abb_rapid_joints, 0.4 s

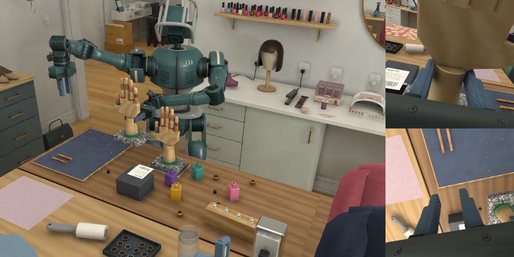R joints 130 51 -117 54 -73 108 118, 500 -480 371, 0 0 -100, -88 48 0, 29. L joints 83 -5 -105 101 -9 -77 -78, 463 -208 230, 86 -51 -6, -51 -86 0, 42. Torso joints 437. Base. Camera 2016 -13 960, -89 5 -45, 4 100 3
T_ROB_R: MoveAbsJ [130.0,50.7,-117.3,53.5,-73.4,108.4,118.4], vmax, fine, tool0;
T_ROB_R: g_MoveTo 28.8;
T_ROB_L: MoveAbsJ [83.3,-5.3,-104.8,100.8,-9.0,-77.1,-78.0], vmax, fine, tool0;
T_ROB_L: g_MoveTo 41.8;
Set_torso [436.8];
Set_base [0.0,0.0,0.0];

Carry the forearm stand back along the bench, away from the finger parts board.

T_ROB_R: MoveAbsJ [130.2,50.9,-117.3,54.1,-73.4,108.4,118.7], vmax, fine, tool0;
T_ROB_L: MoveAbsJ [88.0,-3.6,-99.3,106.0,-3.9,-78.9,-81.9], vmax, fine, tool0;
T_ROB_L: g_MoveTo 31.9;
